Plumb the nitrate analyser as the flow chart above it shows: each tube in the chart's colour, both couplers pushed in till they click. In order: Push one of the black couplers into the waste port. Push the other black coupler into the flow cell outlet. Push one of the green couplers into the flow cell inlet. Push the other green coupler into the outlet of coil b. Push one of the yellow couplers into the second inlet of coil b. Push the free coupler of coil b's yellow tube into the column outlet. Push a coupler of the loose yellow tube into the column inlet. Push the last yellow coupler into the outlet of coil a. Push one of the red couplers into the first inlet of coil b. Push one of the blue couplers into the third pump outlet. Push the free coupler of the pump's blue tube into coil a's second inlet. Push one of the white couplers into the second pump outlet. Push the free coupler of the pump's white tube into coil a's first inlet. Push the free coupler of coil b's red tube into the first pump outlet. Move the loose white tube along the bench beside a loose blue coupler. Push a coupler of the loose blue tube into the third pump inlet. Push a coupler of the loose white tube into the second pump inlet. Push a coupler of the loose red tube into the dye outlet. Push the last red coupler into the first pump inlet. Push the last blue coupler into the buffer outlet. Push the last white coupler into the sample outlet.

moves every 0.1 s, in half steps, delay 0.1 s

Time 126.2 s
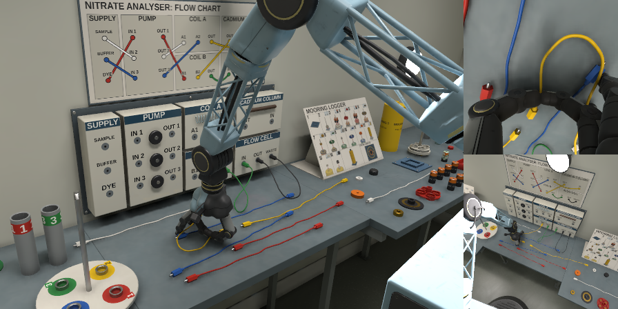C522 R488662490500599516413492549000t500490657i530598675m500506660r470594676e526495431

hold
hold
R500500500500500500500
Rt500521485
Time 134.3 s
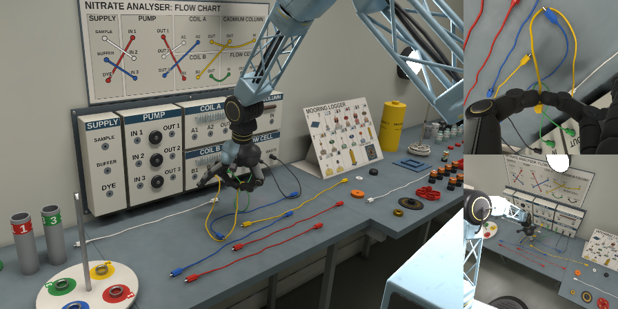C522 R509632520497598520402493521000t500486658i530617664m500508660r470616664e553477442

R538450564507444501500i500501499r500501499
R537452565508446498500
R537452566509446500500e577486533
R536454567511446499500
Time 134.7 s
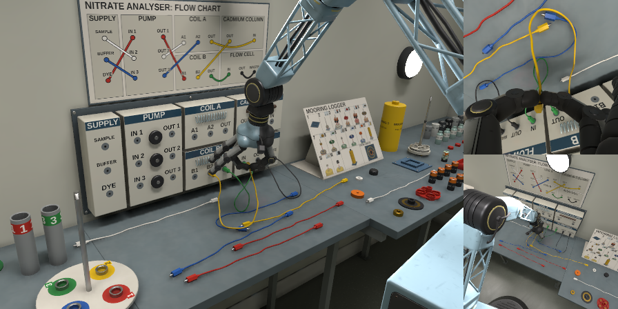C522 R517622533489597523402493481000t500486658i530617663m500508660r470617663e570473450

R535454570511448499500
R534452579513450499500
R532450589513452499500
R525452592512458497500
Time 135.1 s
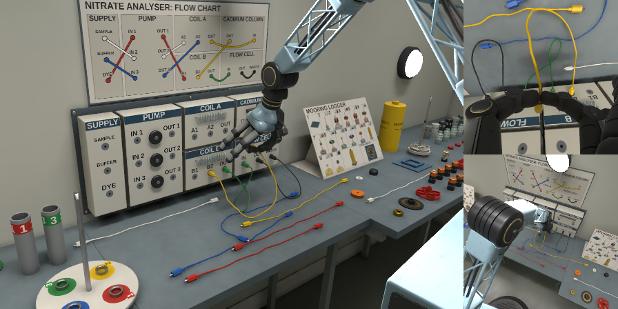C522 R523612549481595526415498447000t500486658i530617663m500508660r470617663e587472458

R512462593506474499500
R498474582503488501500
R488488560
R487496535
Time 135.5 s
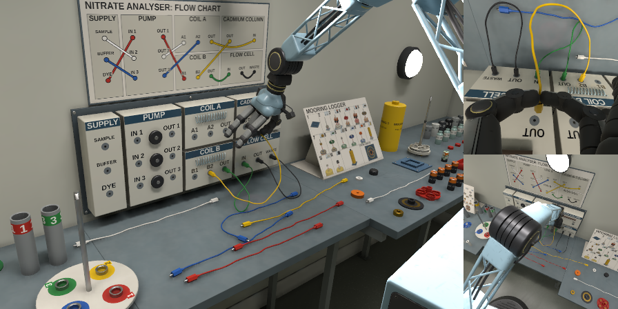C522 R524606566478594525423499436000t500486658i530617663m500508660r470617663e593479466

R491500515
Ri500499501r500499501
hold
Ri500498502r500498501
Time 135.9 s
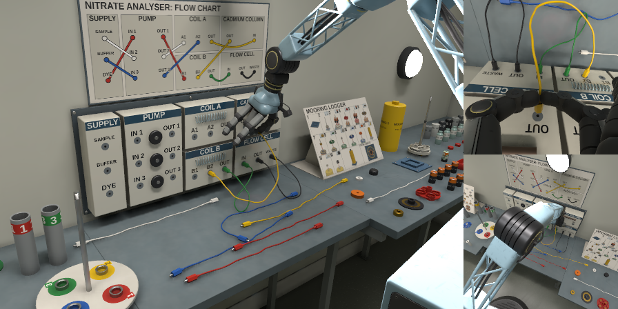C522 R523606568478594526423500437000t500486658i530617663m500508660r470617663e592480468

hold
Rr500499501
R495498504499502498500
R492494510498502496500
R489496514
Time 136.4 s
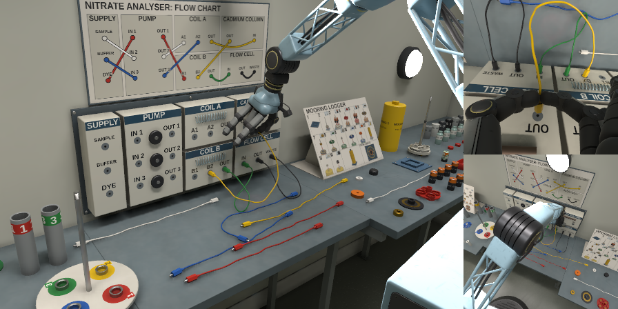C522 R522606569479594526422500437000t500486658i530615665m500508660r470615664e590481468

R491502513499500498500
R493506510
R493508508
R493504510
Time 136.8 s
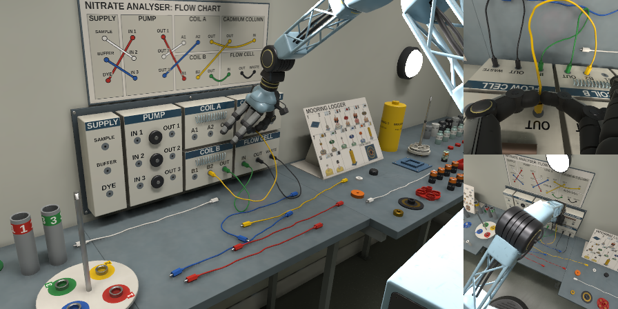C522 R520606571480595525422500437000t500486658i530615665m500508660r470615665e589483470

R495502509
R494500507
R494500507
R494494507500498500500i500500499r500501499
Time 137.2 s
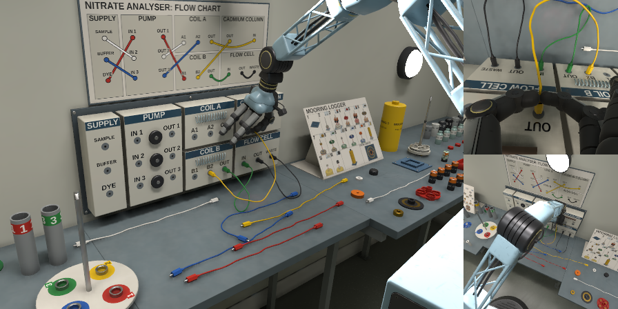C522 R520607572480595525422500437000t500486658i530615665m500508660r470615665e588484470

R492488506497494499500i500501499
R490488507m500494497
R487492510500496500500m500493497
R484496514t500504497m500492496
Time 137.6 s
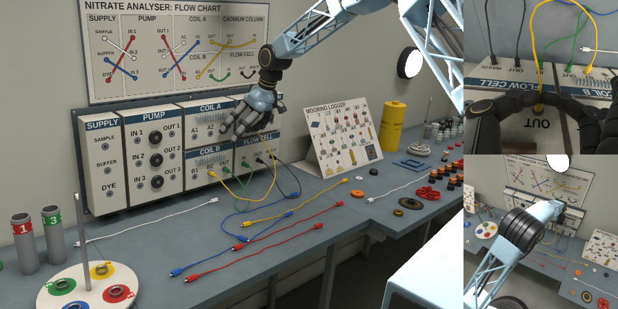C522 R519606572480595523424500435000t500486658i530616664m500508660r470616664e589485471

R483498517t500505497i500499501
R482496517m500491495r500499501
R475496518
R477496517t500506497i500498501m500490494r500498501
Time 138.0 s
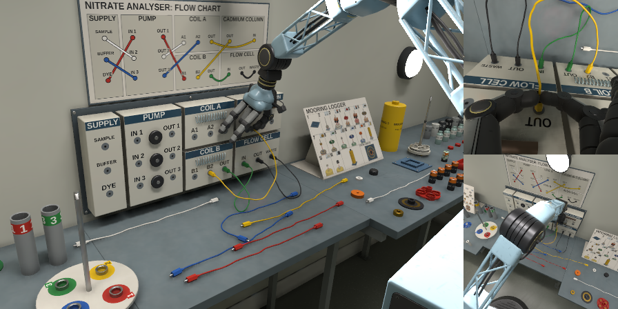C522 R518606574481595523424500435000t500485658i530616664m500508660r470616664e588487472

R476492520
R475492523t500507496i500498501m500488493r500499501
hold
R482494513t500508496i500499501m500487492r500498501
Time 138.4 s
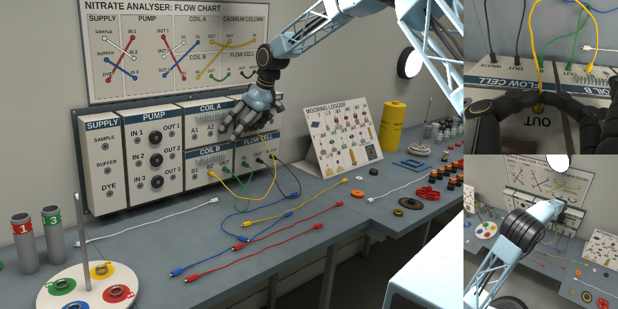C522 R518606574481595523423500436000t500486657i530613666m500508660r470614665e587487472

R493494503
R494496501t500509495i500498501m500485491r500498501
R496496502
hold
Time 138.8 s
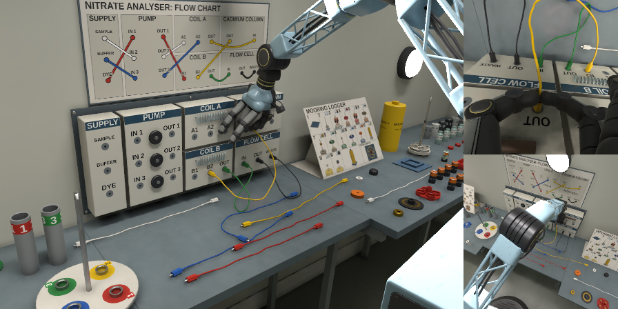C522 R518606573480595524424500435000t500485658i530611667m500508660r470612667e588486472

Rt500511494i500499501m500484490r500498501
R500500500500500500500m500483489r500498502
hold
Rt500512493i500498501m500481488r500498501
hold
Rt500513492i500498501m500480487r500498501
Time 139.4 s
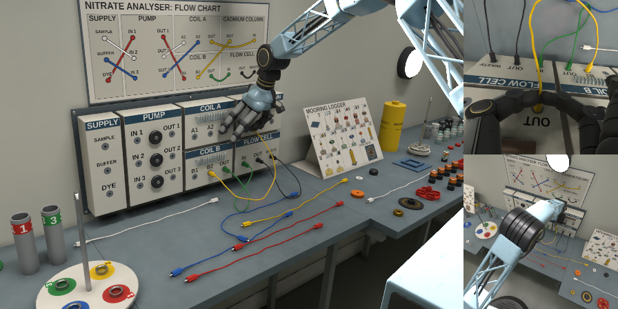C522 R518606573480595524424500435000t500486658i530609669m500508660r470608669e588486472

Rt500510494i500501500m500483489r500502499
Rt500503497i500508495m500495495r500508495
Rt500495500i500513491m500507499r500513491
Rt500493500i500513490m500511500r500513490
Rt500493501m500511501r500509493
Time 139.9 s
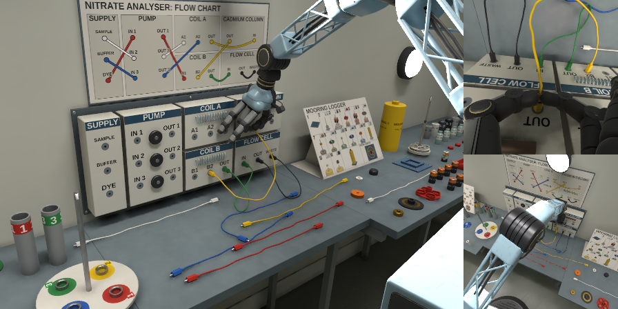C522 R518606574480595524424500435007t500483658i530621660m500513659r470620661e588486472

Rm500506501
Rt500498500
Ri500501499
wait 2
R501492497
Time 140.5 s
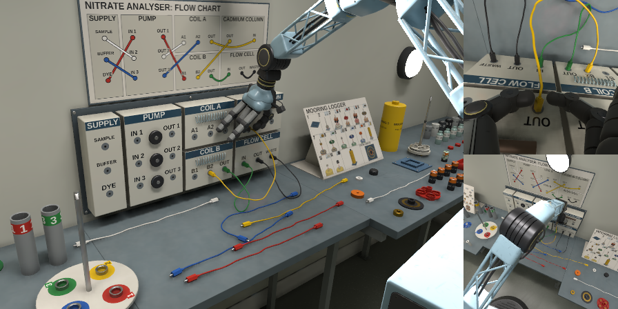C522 R518606574480595524424500435017t500479658i530624658m500519660r470625657e588486472

R500478496
R498464481500494500500
R494460463499488498500i500502498
R493478442497480495500
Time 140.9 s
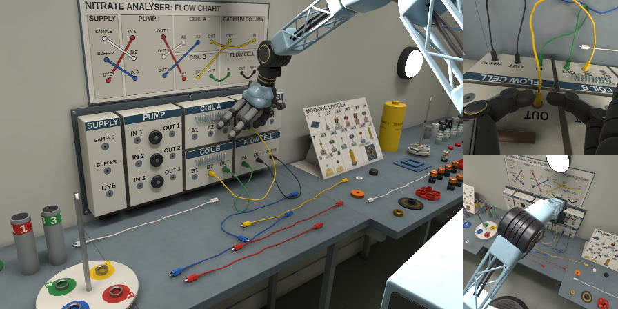C522 R518601571480595523426500433017t500479658i530623658m500519660r470625657e590481468

R492510420496470491500
R495538408495462489500t500501500
R501550407495456489500
R503554411494452492500
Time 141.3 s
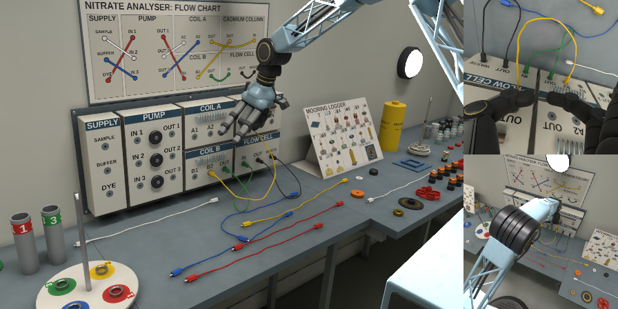C522 R517604555481597517443503418017t500479658i530623659m500519660r470625657e592477465

R503562417492450493500
R502570424492450493500
R503576430493450494500
R502582433491450495500
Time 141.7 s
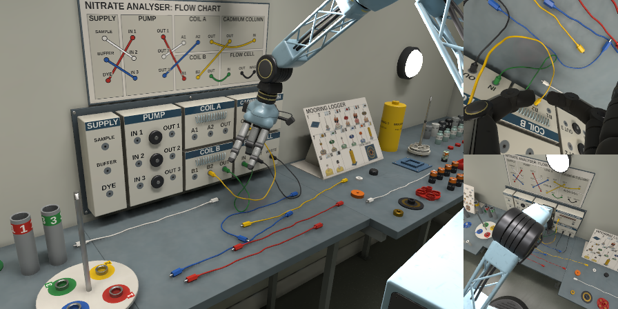C522 R518617538483598507475502403016t500480658i530623659m500519660r470625657e596480468

R504584437492450497500
R502586437493452499500
R501584436494456501500
R503578439494464501500
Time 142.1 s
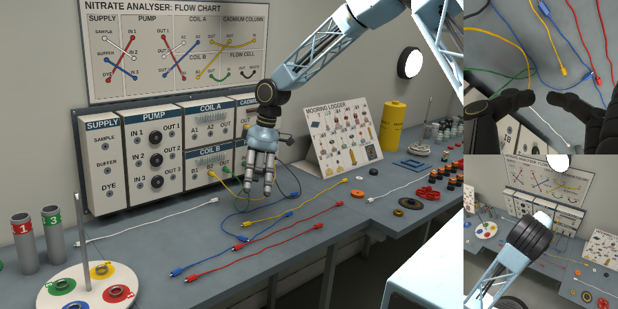C522 R519634524484599496510498401016t500480658i530623659m500519660r470625657e598489476

R503572444496472500500
R501556455496482502500
R498536468498490501500
R501518482
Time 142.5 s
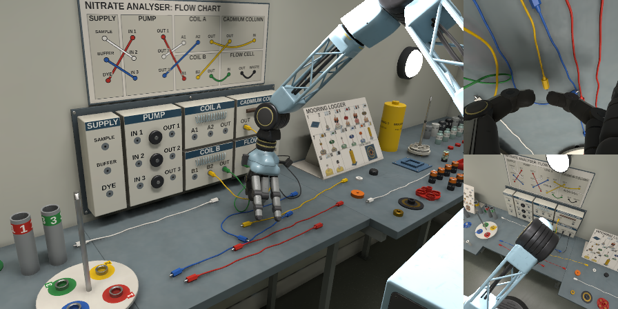C522 R519648513485598490528495404016t500480658i530623659m500519660r470625657e598495481

hold
R500502500
hold
hold
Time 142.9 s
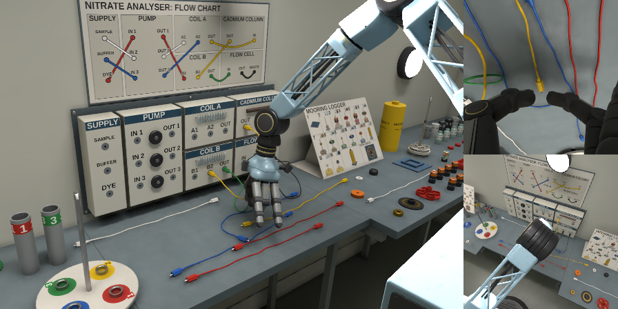C522 R519649512485598490529495404016t500480658i530623659m500519660r470625657e597495481

hold
R500506500
R500516500
R501532502500502500500
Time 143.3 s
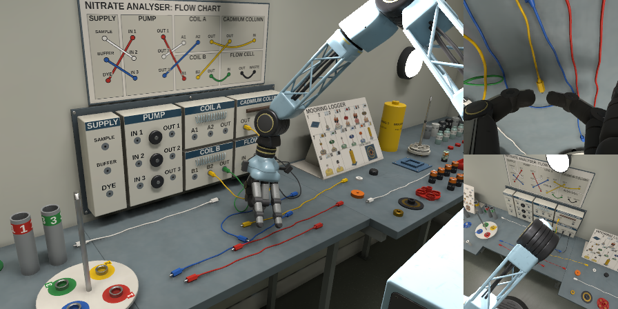C522 R519651512485598490529495404016t500480658i530623659m500519660r470625657e597496481

R499546503
R501554502500502500500
R498550501500502500500
R500538500
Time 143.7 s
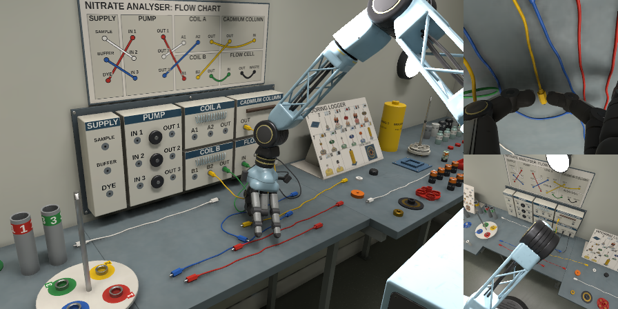C522 R519661512485598490527494404016t500480658i530623659m500519660r470625657e594503485

R501524502
hold
R500502500
Rt500499501i500503497
hold
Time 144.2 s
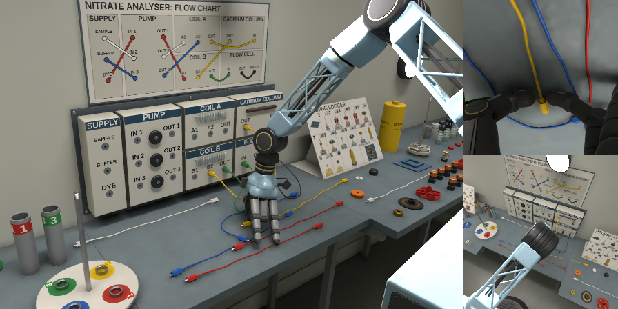C522 R519664513485598490527495404016t500480657i530623659m500519660r470625657e593505486

Rt500501501i500502498m500498500
Rt500504500m500495500
hold
Rt500504500m500495500
Rt500503501m500495500
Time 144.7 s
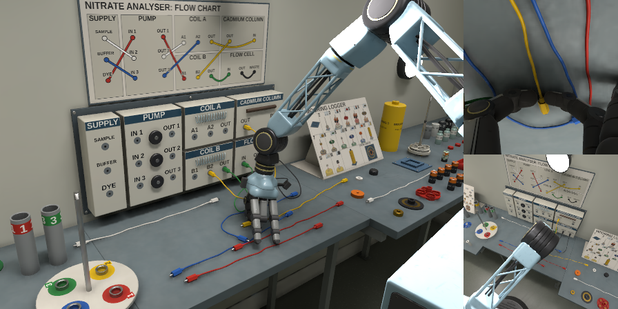C522 R519664513485598490527495404007t500483657i530623659m500514660r470625657e593505486

Rt500503501m500495500
Rt500503500m500495500
Rt500504500m500495500
Rt500504500m500500499
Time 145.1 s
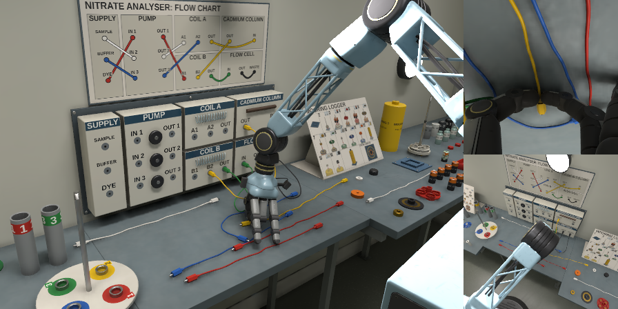C522 R519664513485598490527495404000t500486658i530623659m500510661r470625657e593505486

Rt500499500m500499499
Rt500502498i500501499m500493496r500499501
Ri500499500r500498502
R500500500i500499501r500497502
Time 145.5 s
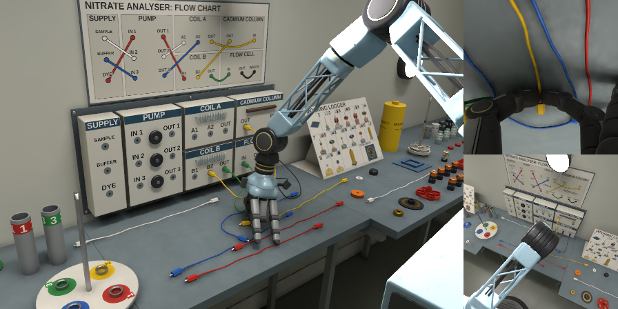C522 R519664513485598490527495404000t500487658i530622659m500509660r470624658e593505486

R500492500r500497502
R498482501r500498501
R500468500i500499500r500497503
R500458500r500497503
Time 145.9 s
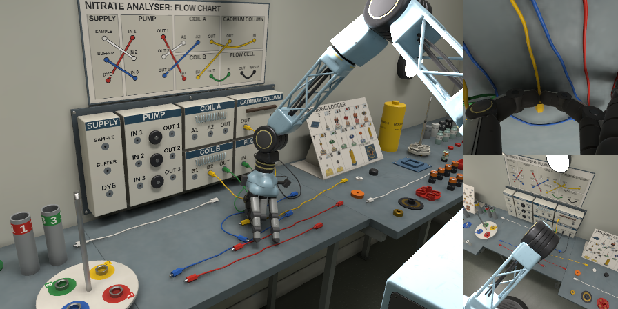C522 R519661513485598490527495404000t500486658i530621661m500508660r470621660e594503485

R500462500i500499501r500496503e503472483
R500472500i500496503r500499501e499480487
R499488498r500499501e499490494
Ri500497502r500498501e502498499
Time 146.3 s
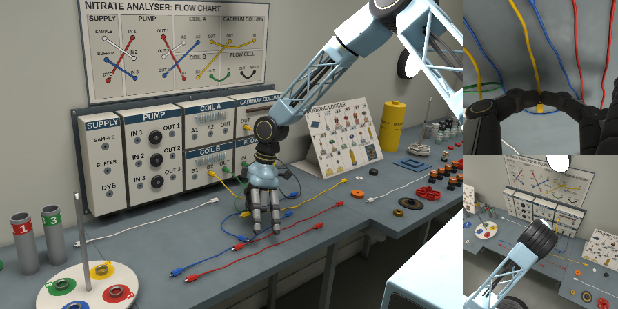C522 R519655513485598490527495404000t500486658i530616664m500508660r470618663e595498482

R500500500i500499501r500501499
Ri500499501r500500499
R502496499r500499501
R509488496
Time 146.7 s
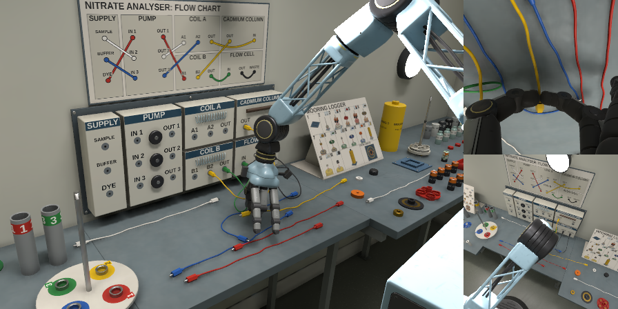C522 R519654513485598490527495404000t500486658i530615665m500508660r470617663e595498482

R521476493500502500500
R541454488500508500500
R559436486500514500500
R572422484501518502500r500501499
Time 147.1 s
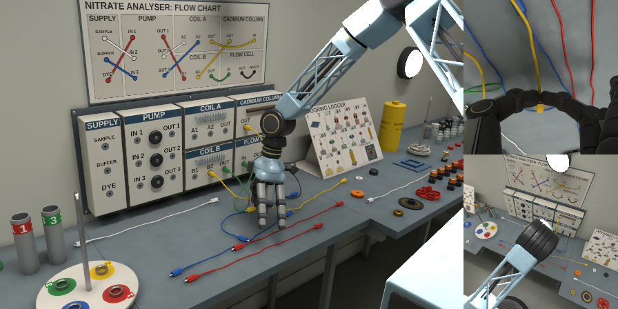C522 R526646511484598492522495403000t500486658i530615665m500508660r470615665e601489477

R577418486501520502500
R580416492501524502500
R580416496499526503500i500501499
R580418502499528503500
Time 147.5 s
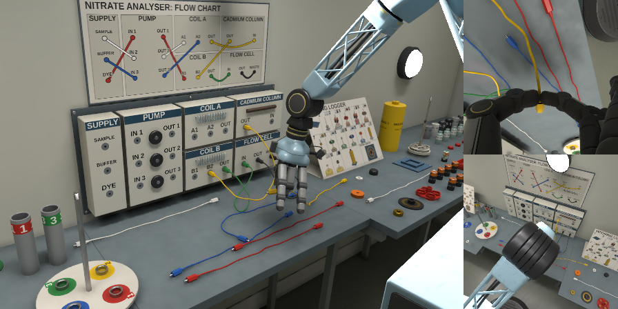C522 R542629509481598496505497400000t500486658i530615665m500508660r470616664e615474464

R582418511499528503500
R583418517499530503500i500502499r500501499
R581420522497530503500
R580424531498532505500
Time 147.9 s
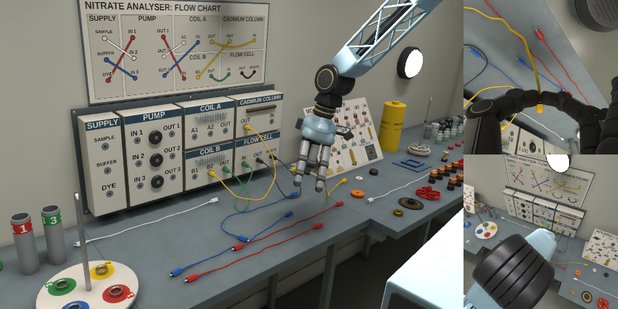C522 R559612512479598500484496401000t500486658i530618663m500508660r470617663e627463450

R578426539498532505500i500502498
R573430552498532505500
R564436567499530507500
R547452586499530507500i500499501
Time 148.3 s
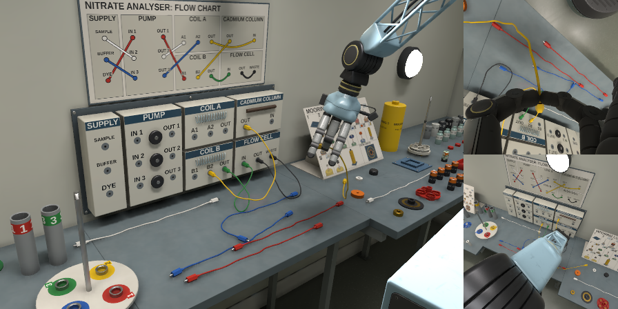C522 R574597523475597504463494407000t500486658i530620661m500508660r470617663e635458441

R527470600498532505500
R497492607498530505500
R478506609499530507500i500500499
R463516605499528507500i500501499
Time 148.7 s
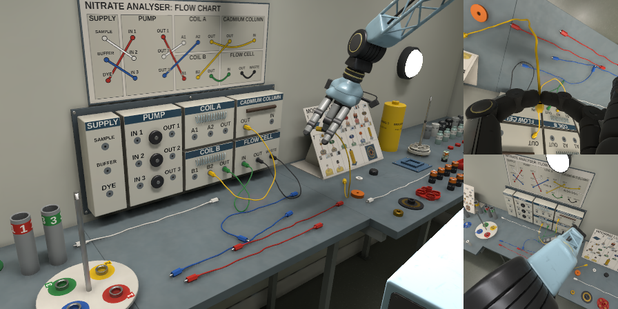C522 R575594544471595508444490418000t500486658i530618663m500508660r470617663e636464451

R453522603499528507500i500500499
R445526600501526506500
R442526599501524506500i500499501e453554566
R439526597501522506500
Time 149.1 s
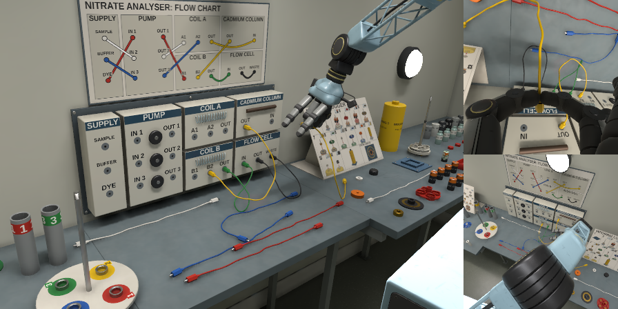C522 R565599565469594512430486430000t500486658i530618662m500508660r470617663e628476466

R437528593501520506500
R438528586502514504500
R444526579502508504500
R454520559
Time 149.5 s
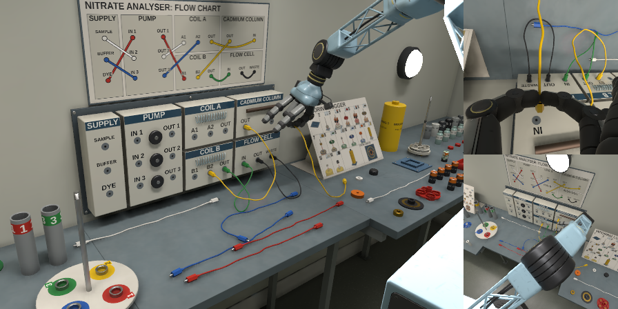C522 R552604583467593514424482438000t500486658i530618663m500508660r470617663e619489478

R471514538
R486504517
hold
R498502501i500499501r500499501
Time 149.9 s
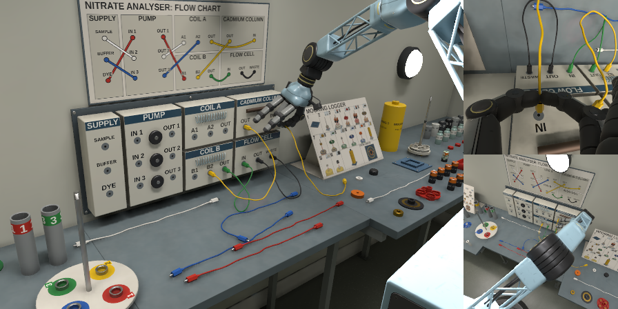C522 R549606588467593514424482438000t500486658i530618663m500508660r470617663e616494482

R500500500502500499500i500498501
Rr500498501
R497498503i500499501
R495498509501502502500r500499501
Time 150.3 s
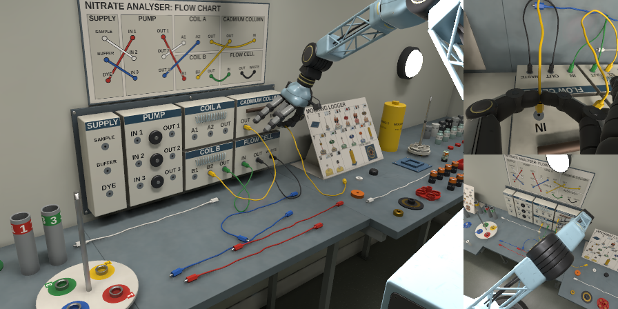C522 R548606588467593515423483438000t500486658i530616664m500508660r470615664e615494482

R492500512i500499501
R492502510
R491504509
R491504509
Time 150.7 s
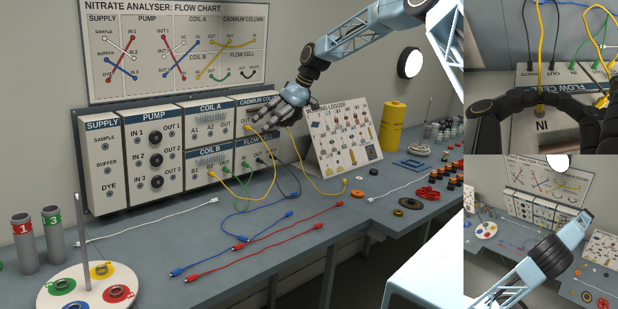C522 R547606591467593516423483438000t500486658i530615665m500508660r470615665e614496483

R493504508
R494504507
R494502507
R493500508i500501499r500500499
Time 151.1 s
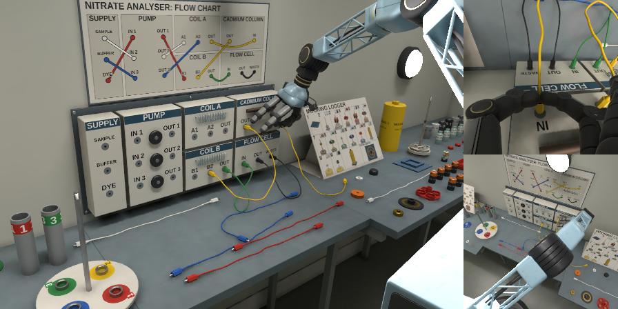C522 R546607592467593516423483439000t500486658i530615665m500508660r470615665e613498484

R492494506500496500500r500501499
R488490503499492498500i500502499
R486488504t500504499i500501499m500494497
R484492508t500504498m500493496
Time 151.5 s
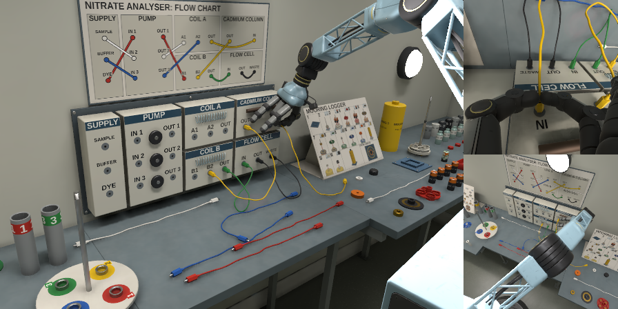C522 R545606592467593514425483436000t500486658i530617664m500509660r470616664e613499485

R485494511500498500500t500505498i500500499m500492496r500499501
R483494517t500506497i500499500m500491495
R482494517
R481496516t500507496i500499501m500490494r500498501
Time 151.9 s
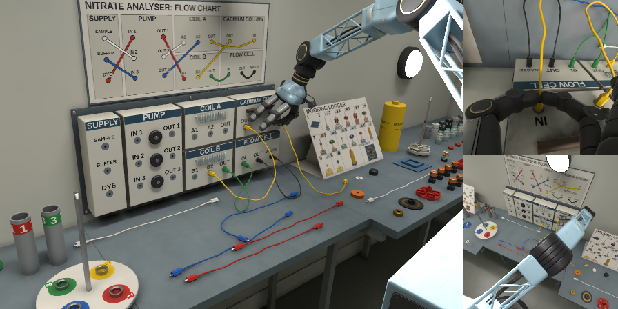C522 R544606593467594513425483436000t500486658i530615664m500509660r470616664e611500486

R480494518
R475494523i500498502m500488493
R475492523t500508496m500487493r500499501
R475492523
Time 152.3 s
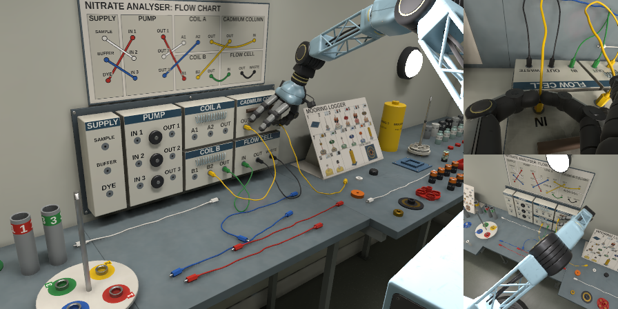C522 R544606593468594513425483436000t500486657i530614666m500509660r470614665e611501486

R481492516i500498501m500486492r500498501
R489494505
R494496501t500509495i500498501m500484491r500498501
hold
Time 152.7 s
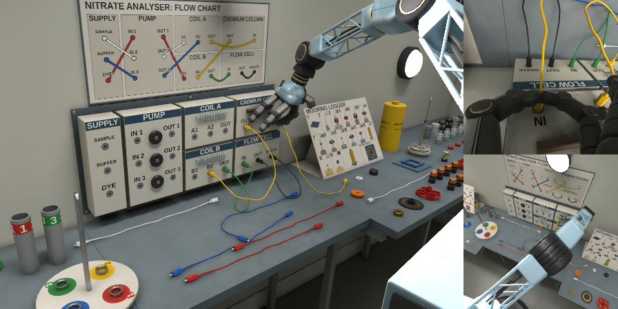C522 R544606593467593514425483436000t500486658i530611667m500508660r470611667e612499485

R495498504t500511494i500499501m500483490r500499501
hold
R500500500500500500500t500512493i500498501m500482488r500498501
hold
Rt500513492i500498501m500480487r500498501
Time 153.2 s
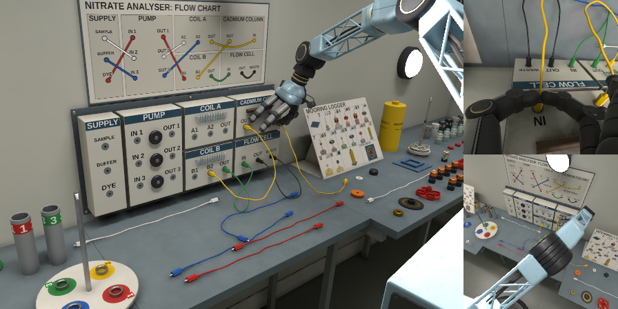C522 R544606593467593514425483436000t500486658i530609668m500508660r470609668e612499485

hold
Rt500514492i500498501m500479486r500498501
Rt500512492i500500501m500481487r500500501
R500500500t500505495i500507496m500491493r500507496
Rt500496499i500512492m500504498r500512492
